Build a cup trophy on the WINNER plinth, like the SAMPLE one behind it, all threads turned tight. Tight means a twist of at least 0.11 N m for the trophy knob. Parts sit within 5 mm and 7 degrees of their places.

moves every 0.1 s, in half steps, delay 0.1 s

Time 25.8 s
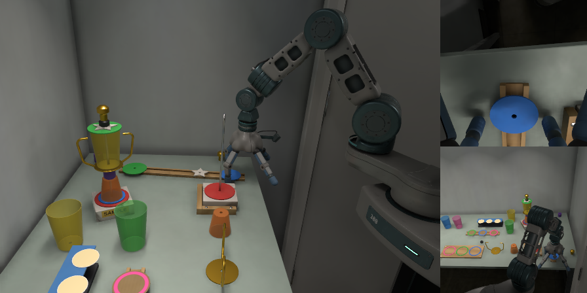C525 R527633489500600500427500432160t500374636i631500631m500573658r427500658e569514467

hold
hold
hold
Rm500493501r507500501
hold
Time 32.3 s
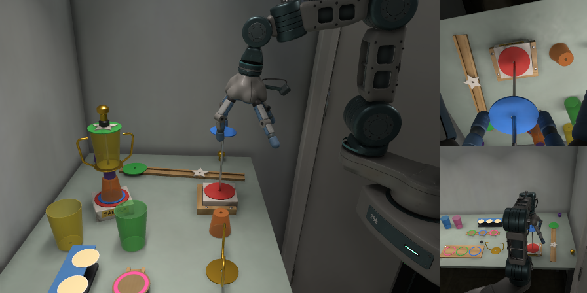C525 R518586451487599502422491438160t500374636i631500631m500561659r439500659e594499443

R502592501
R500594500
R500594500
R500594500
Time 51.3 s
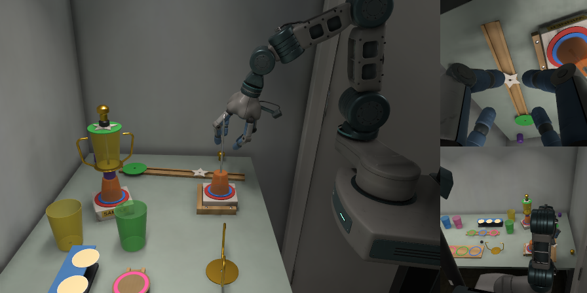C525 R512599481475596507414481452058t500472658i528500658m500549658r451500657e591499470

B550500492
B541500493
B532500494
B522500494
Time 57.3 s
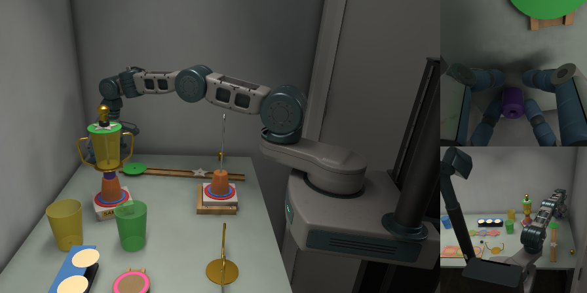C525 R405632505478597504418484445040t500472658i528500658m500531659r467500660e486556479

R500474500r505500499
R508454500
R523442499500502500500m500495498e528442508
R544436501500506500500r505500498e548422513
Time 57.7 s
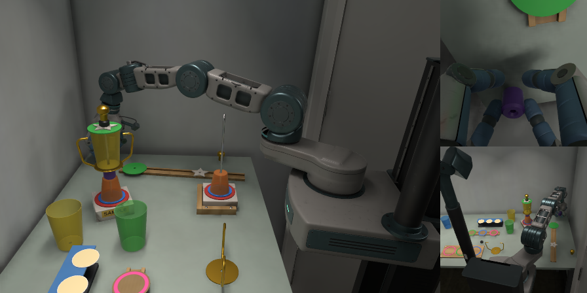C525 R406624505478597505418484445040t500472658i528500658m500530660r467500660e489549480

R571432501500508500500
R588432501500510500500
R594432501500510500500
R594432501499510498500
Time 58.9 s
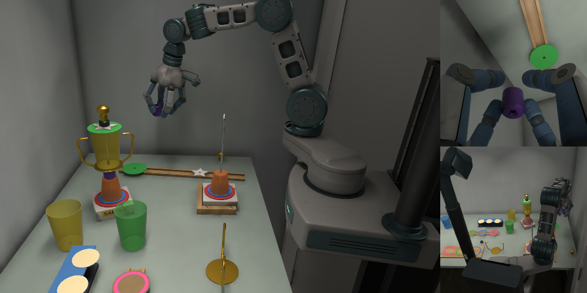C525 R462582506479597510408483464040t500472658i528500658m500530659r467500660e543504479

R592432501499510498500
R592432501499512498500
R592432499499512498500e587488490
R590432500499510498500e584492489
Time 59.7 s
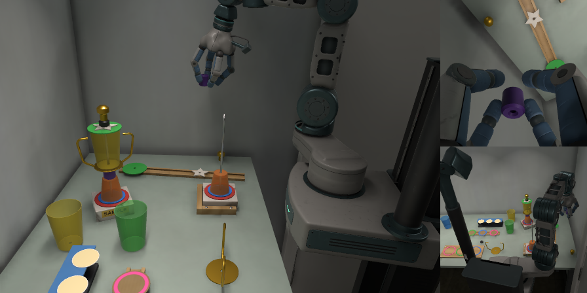C525 R498556507480597513404483478040t500472658i528500658m500530659r467500660e578498472

R519484501
R504496499499500498500
hold
hold
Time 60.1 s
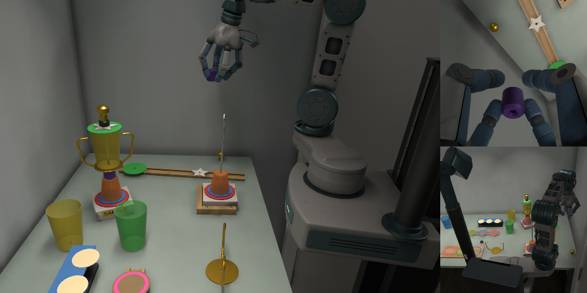C525 R501554507481597513404484479040t500472658i528500658m500530659r467500660e580499472

hold
B494500502
B483500508
B471500516
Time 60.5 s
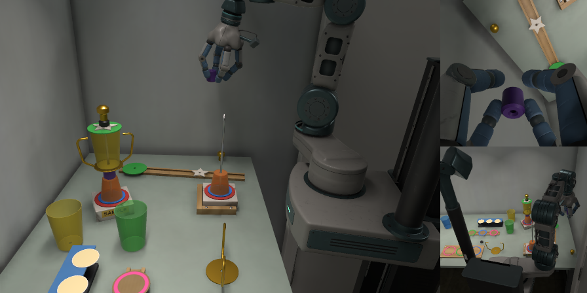C525 R503554506481597512404484478040t500472658i528500658m500530659r467500660e582499471

B459499523
B450499529
R502498499 B443498532
B438498533
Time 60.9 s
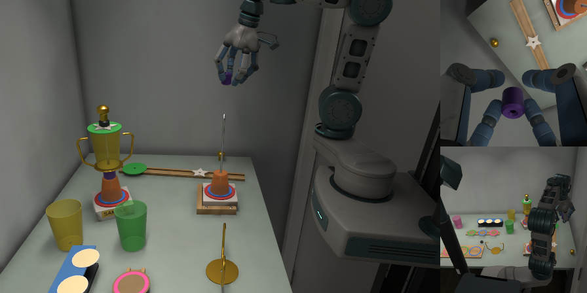C525 R516554497480597511405484472040t500472658i528500658m500530659r467500660e594499468

B436498533
B437498531
B441498530
B448499527
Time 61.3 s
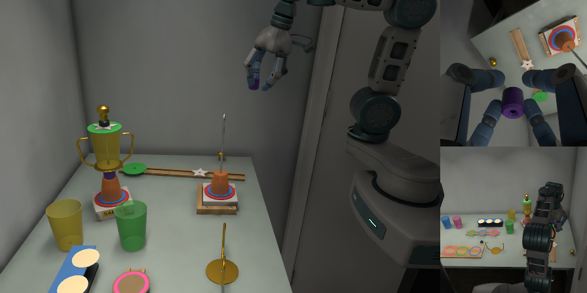C525 R537554486479597509409484462040t500472658i528500658m500530659r467500660e617499465

B457499522
B468499517
B480499511
B494500505
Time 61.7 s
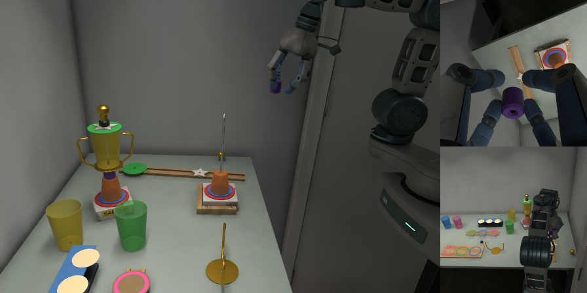C525 R550554479478597508411484457040t500472658i528500658m500530659r467500660e634499464

R496502501 B508500511
B521500529
R495502497 B531501548
B537502558
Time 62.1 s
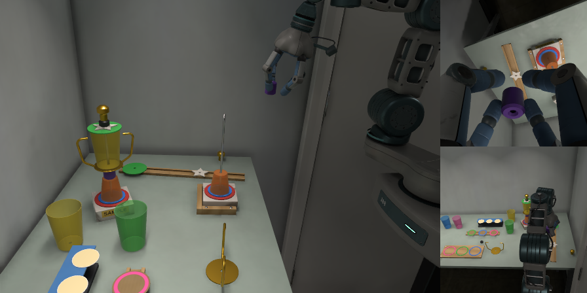C525 R543554473478597506414484452040t500472658i528500658m500530659r467500660e630499463

B537502556
B530501545
B519500528
hold
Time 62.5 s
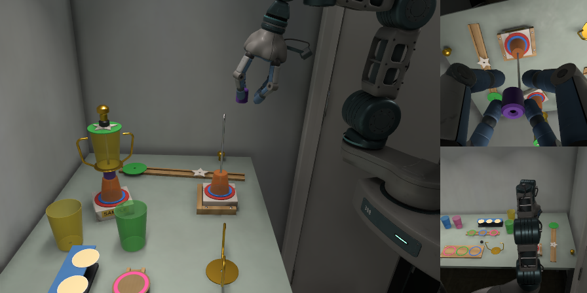C525 R522554451478597503422484439040t500472658i528500658m500530659r467500660e610499455

R505498503
R503498503
hold
hold
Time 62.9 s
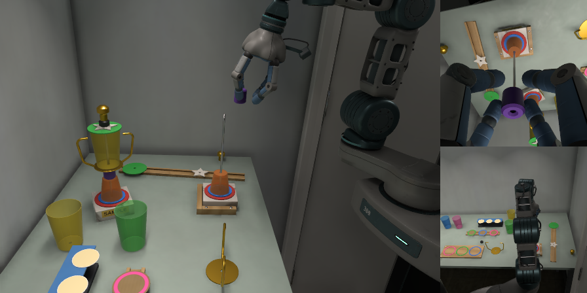C525 R522554451477597503423484439040t500472658i528500658m500530659r467500660e608499454

hold
hold
hold
R482500501
R465498502500498500500
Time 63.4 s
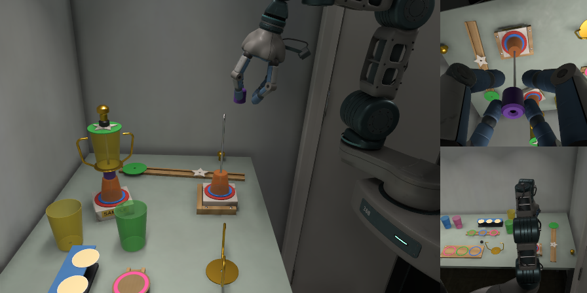C525 R522554451477597503423484439040t500472658i528500658m500530659r467500660e608499454

R455500503
R461500501500498500500
R478498503
R492498500
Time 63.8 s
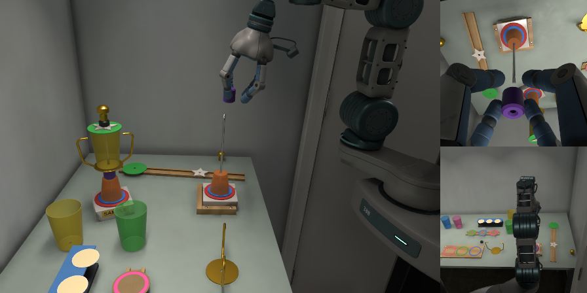C525 R514554452478598503423484438040t500472658i528500658m500530659r467500660e599498452

hold
hold
hold
R498520499
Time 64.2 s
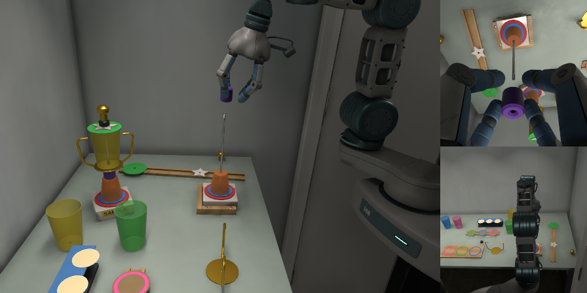C525 R513554452478597503423484438040t500472658i528500658m500530659r467500660e599498452

R498538499
R498542499
R500532500
R500524500
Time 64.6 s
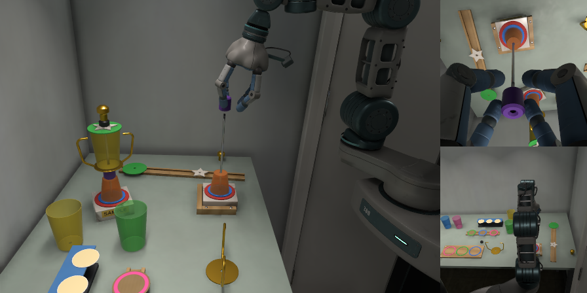C525 R513560451478597503423484438040t500472658i528500658m500530659r467500660e599498453

R500518500
R500510500
hold
R500500500
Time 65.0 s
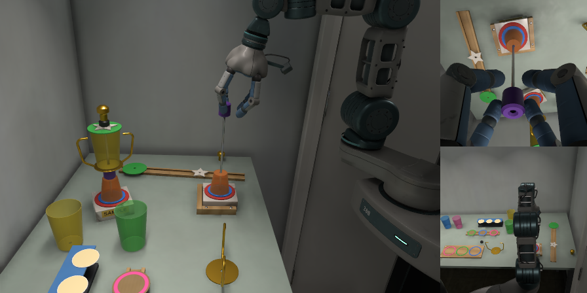C525 R513564451478597503423484438040t500472658i528500658m500530659r467500660e600499453

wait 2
R500518500
R500536500
R500548500
R500550500501500502500
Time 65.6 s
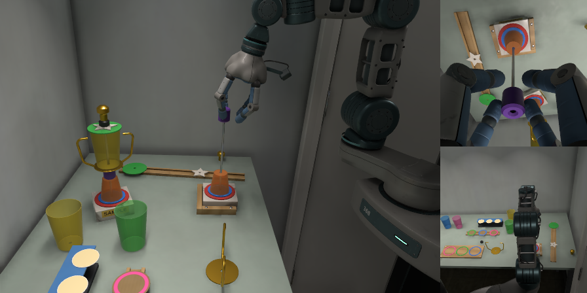C525 R513570451478597503423484438040t500472658i528500658m500530659r467500660e599499453

R502558499501500510500
R502568499503500516500
R502576501501500518500
R502584501501500516500
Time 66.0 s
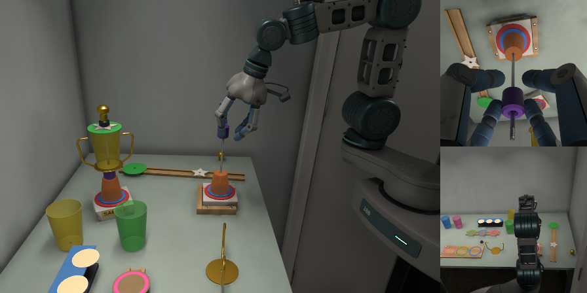C525 R513582451470595504425479438040t500472658i528500658m500530659r467500659e601499454

R502586499501500510500
R500584500
R499572498
R500556500
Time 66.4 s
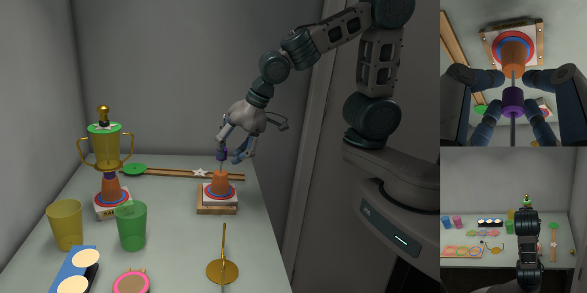C525 R513601451465594504426475438040t500472658i528500658m500530659r468500659e595499453

R502540501
R500530500
R500516500
hold
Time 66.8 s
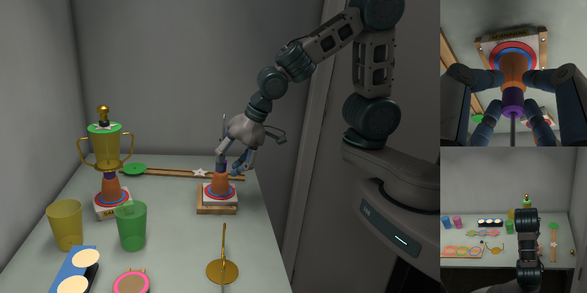C525 R513607451465594504426475438040t500472658i528500658m500530659r467500659e591500453

hold
hold
hold
hold
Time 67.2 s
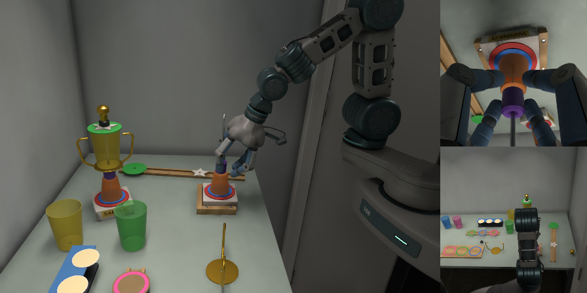C525 R513607451465594504426475438040t500472658i528500658m500530659r467500659e591500453

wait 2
Rt500495500m500505501r497500500
Rt500489503m500507502
Rt500489503m500507502
Rt500489502m500507501r497500499
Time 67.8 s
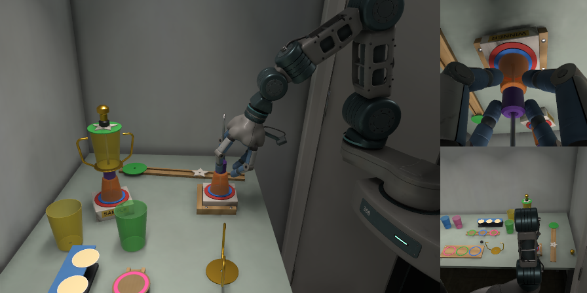C525 R513607451465594504426475438052t500464660i528500658m500535661r465500659e591500453

R501500502t500488502m500507501
Rt500488501m500507501r497500499
Rt500488501m500507501r497500499
Rt500488501m500507501
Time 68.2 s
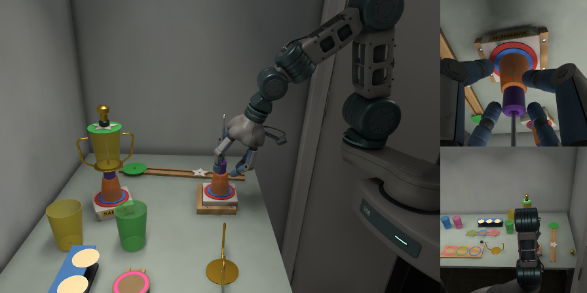C525 R513607452465594504426475438074t500450662i528500658m500543662r462500658e591500453

Rt500488500m500507501r497500499
Rt500488500m500507501r497500500
Rt500488499m500507500r496500500
Rt500488499m500507500
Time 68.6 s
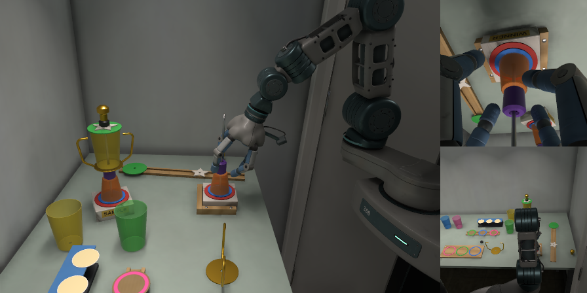C525 R513607452465594504426475438097t500434662i528500658m500551663r459500658e591500453

Rt500488498m500507500
R508488498t500484496m500520499
R524466497m500519498
R546450486500496500500m500517498
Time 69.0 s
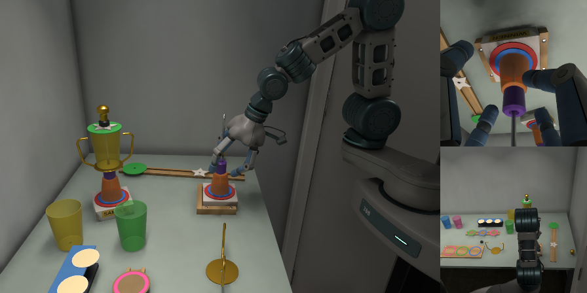C525 R513607451465594504426475438121t500420660i528500658m500560663r457500658e592500453

R564446470499490498500m500514496
R557462445500482492500m500512496
R535488423500472487500
R513508406501466483500
